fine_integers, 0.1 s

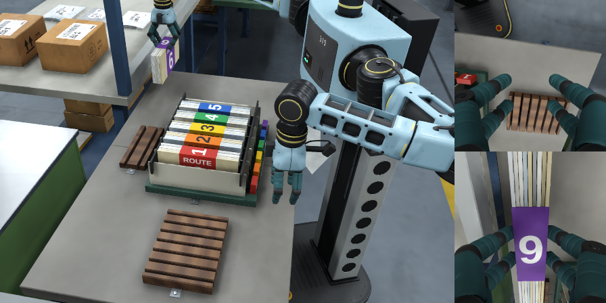R 489 -476 167, 1 0 -100, -92 39 -1, 31, tips 19 -23 131, 19 24 131, -19 24 131, -19 -23 131. L 309 342 182, 0 0 -100, 25 97 0, 43, tips 19 30 131, 19 -30 131, -19 -29 131, -19 30 132. Base. Camera 582 962 811, -18 -76 -62, -98 21 2
48925,-47596,16703,-17371,26086,-93,3084,1857,-2292,13082,1857,2413,13076,-1857,2424,13076,-1857,-2278,13083,30890,34191,18187,-3998,-31156,-6,4302,1852,2952,13129,1857,-2970,13092,-1857,-2938,13128,-1857,2992,13154,0,0,0

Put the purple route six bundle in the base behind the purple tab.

47788,-45114,20036,-15903,27094,4,1591,1857,-1492,12782,1857,1113,12676,-1857,1024,12676,-1857,-978,12683,30908,34197,18183,-3998,-31165,17,4347,1853,2967,13129,1857,-3030,13092,-1857,-2944,13134,-1857,3000,13147,-12,11,0
